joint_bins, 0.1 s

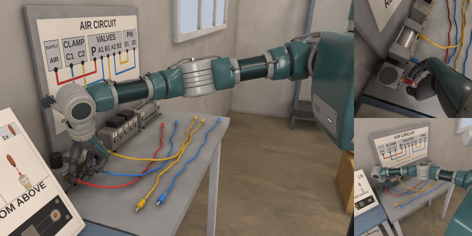R joints 79 -3 -80 40 61 -96 155, 686 41 47, 29 33 -90, -29 -87 -41, 20, tips 14 29 124, 24 65 125, 6 64 125, -10 41 63, -22 39 57. Torso joints 720. Base. Camera 356 611 454, 12 -92 -37, -99 -12 0

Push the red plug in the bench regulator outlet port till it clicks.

127 130 128 135 129 127 140 53 128 128 128 128 128 128 128 128 128 128 128 128 128 128 128 128 128 128 128
